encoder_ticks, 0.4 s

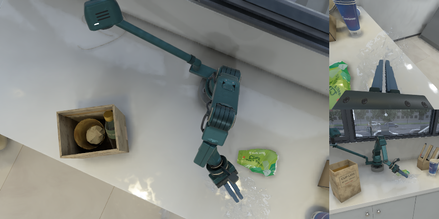R joints -5 37 116 104 45 33, 325 196 65, 42 72 -55, 87 -50 0, 6. Camera 307 -69 1187, -14 -7 -99, -40 92 -1
1993,2468,3363,3228,2555,2418,6

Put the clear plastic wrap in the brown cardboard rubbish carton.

2019,2344,3392,3144,2513,2554,5
